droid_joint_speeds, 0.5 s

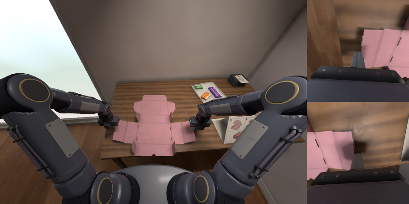R joints 12 30 1 117 -37 35 21, 395 -277 66, 0 0 -100, -2 -100 0, 0. L joints 7 31 -3 115 -34 35 18, 404 266 66, 0 1 -100, -1 -100 -1, 0. Torso joints 511. Base. Head 0 49. Camera 50 0 742, 65 0 -76, 0 -100 0

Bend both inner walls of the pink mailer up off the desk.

[-0.02, 0.24, -0.14, -0.01, -0.13, -0.25, 0.10, 1.00, 0.00, 0.24, -0.12, -0.01, -0.09, -0.25, 0.07, 1.00, 0.001, 0.000, 0.000, 0.000, 0.00, 0.00]
